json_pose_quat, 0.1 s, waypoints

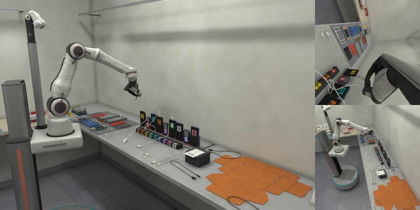R 660 293 1121, 62 23 -75, -36 93 -2, 0, tips 24 57 155, 27 75 157, 9 64 89, -14 61 79, -31 60 72. Base. Camera 106 -1651 1538, 34 91 -24, 94 -35 -1
{"arm": {"position": [0.660, 0.293, 1.121], "rotation": [0.348, -0.177, 0.919, 0.056], "gripper": 0.000, "thumb": [0.024, 0.057, 0.155], "index": [0.027, 0.075, 0.157], "middle": [0.009, 0.064, 0.089], "ring": [-0.014, 0.061, 0.079], "little": [-0.031, 0.060, 0.072]}, "base": [0.000, 0.000, 0.000]}

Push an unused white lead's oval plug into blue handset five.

{"arm": {"position": [0.753, 0.374, 1.044], "rotation": [0.442, -0.201, 0.874, 0.003], "thumb": [0.025, 0.065, 0.150], "index": [0.028, 0.066, 0.152], "ring": [-0.014, 0.062, 0.079], "little": [-0.030, 0.059, 0.073]}}
